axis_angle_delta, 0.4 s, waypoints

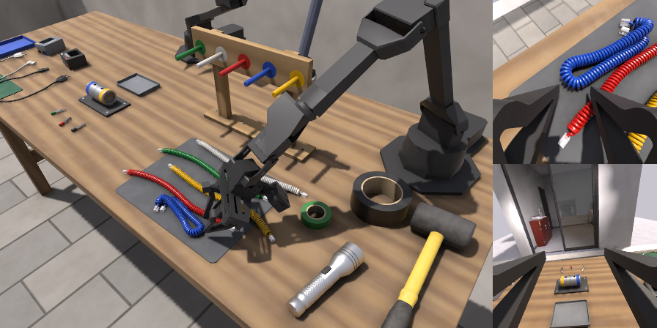R 255 -479 330, 98 16 -8, 15 -99 -6, 66. L 559 276 25, 48 -31 -82, -56 -83 -1, 35. Camera 776 701 580, -46 -60 -66, -76 64 -6

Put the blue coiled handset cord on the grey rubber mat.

right position: 0.0 0.0 0.0; rotation: 0.06 0.63 0.78 0.1
left position: -0.9 0.4 7.4; rotation: -0.37 -0.93 -0.01 1.0; gripper: 4.9
